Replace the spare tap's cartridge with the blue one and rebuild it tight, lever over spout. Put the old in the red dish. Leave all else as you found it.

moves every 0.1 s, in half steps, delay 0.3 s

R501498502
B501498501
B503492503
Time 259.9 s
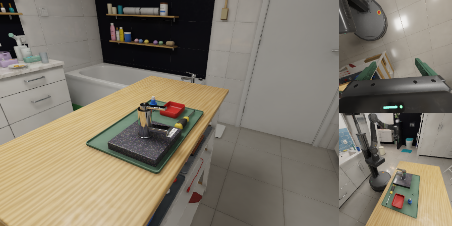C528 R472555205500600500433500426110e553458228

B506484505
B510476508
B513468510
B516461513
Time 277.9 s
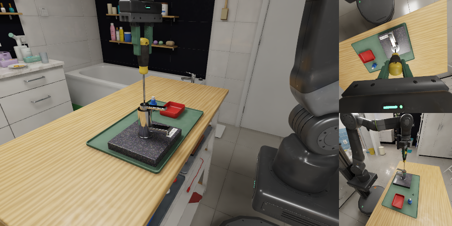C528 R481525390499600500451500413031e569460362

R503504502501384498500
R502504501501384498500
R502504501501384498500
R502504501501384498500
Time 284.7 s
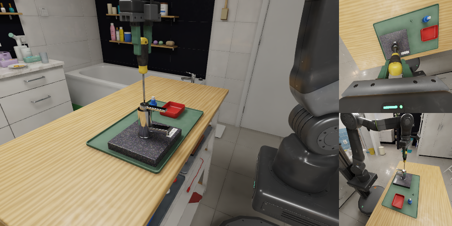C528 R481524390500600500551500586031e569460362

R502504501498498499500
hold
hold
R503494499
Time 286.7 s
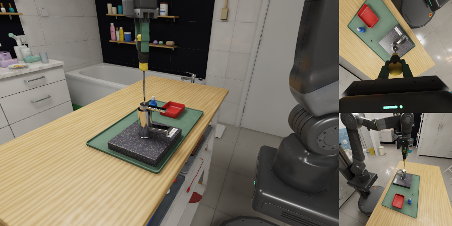C528 R481522390500600500535500406031e569460362

R500500500500618500500
R500500500499618502500
R503498499499618502500
R504496500500620500500
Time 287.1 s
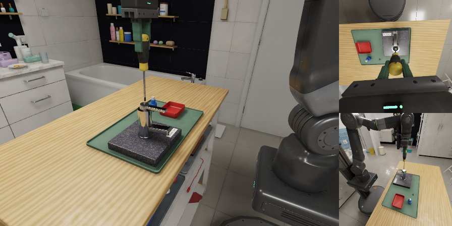C528 R481522390500600500449500414031e569460361

R503498499500620500500
R500502500500618500500
R502504501500610500500
R502510501500570500500
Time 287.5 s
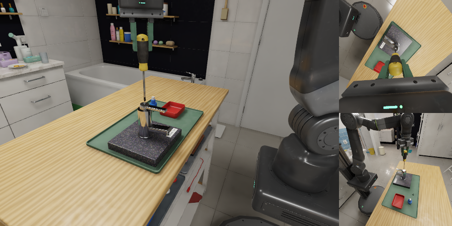C528 R481522390500600500400500496031e569460362

R503514499500518500500
R503510499500454500500
R503506499500406500500
R503504499500384500500
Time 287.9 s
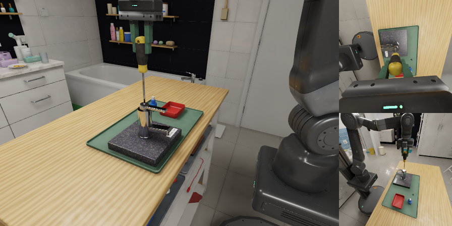C528 R480524390500600500412500547031e569460362

R503504499500380500500
R503504499500380500500
R503504499501380498500
R503504499501380498500
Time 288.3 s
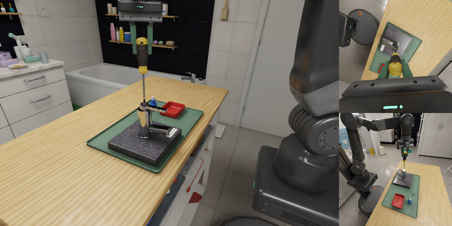C528 R481524390499600500402499481031e569460362

R503504499501380498500
R502504501500380500500
R502502501500378500500
R502502501500378500500
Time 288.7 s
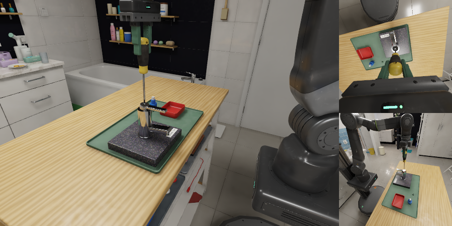C528 R481524390499600500452500412031e569460362

R503502499500380500500
R503502499500380500500
R503502499500380500500
R502502501500380500500
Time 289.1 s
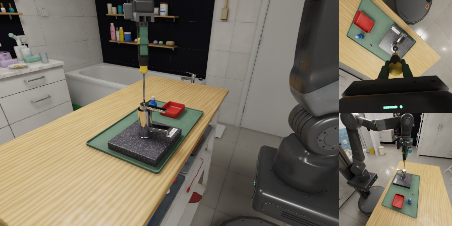C528 R481524390500600500548500412031e569460362

R502502501500378500500
R503502499500378500500
R503502499500380500500
R503502499500380500500
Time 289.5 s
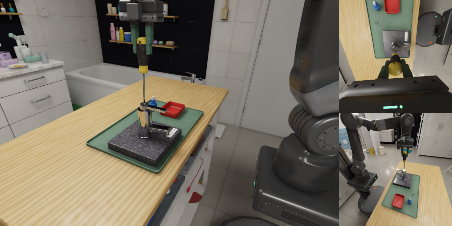C528 R481524390500600500598500482031e569460362

R500502500500380500500
R501502498500380500500
R503502499500386500500
R503502499500428500500
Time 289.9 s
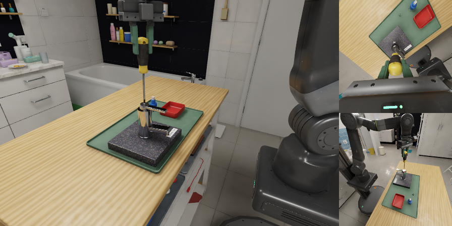C528 R481524390500600500583500556031e569460362

R503502499500474500500
hold
hold
R502492501498498499500
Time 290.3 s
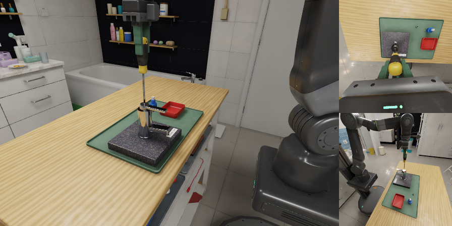C528 R481524390500600500533500594031e569460362

R502484501498506499500
R502486501500548500500
R503492499500594500500
R503496499500614500500
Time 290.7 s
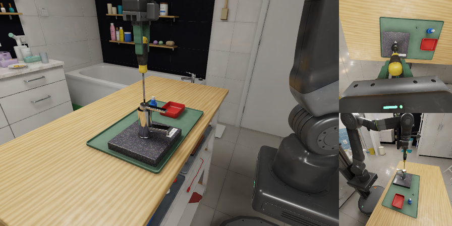C528 R481523390500600500532500595031e569460362

R503496499500618500500
R503498499500618500500
R503498499500618500500
R503498499500618500500
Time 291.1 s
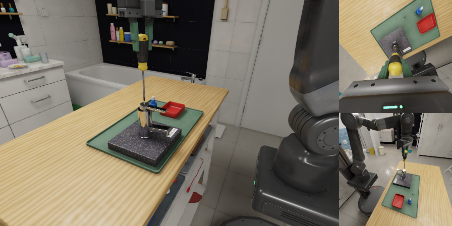C528 R481522390500600500585500553031e569460362

R503498499500620500500
R503498499500620500500
R503498499500618500500
R503498499500618500500
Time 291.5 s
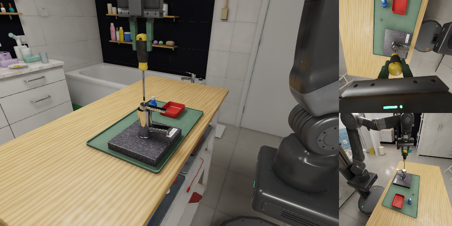C528 R481522390500600500595500468031e569460362

R503498499500618500500
R503498499498618499500
R503498499498620499500
R503498499500620500500
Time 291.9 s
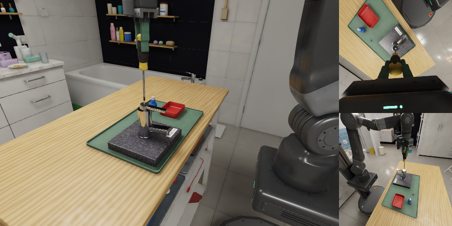C528 R481522390500600500535500406031e569460362

R501498498500618500500
R501498498500618500500
R502500501500618500500
R502500501500618500500
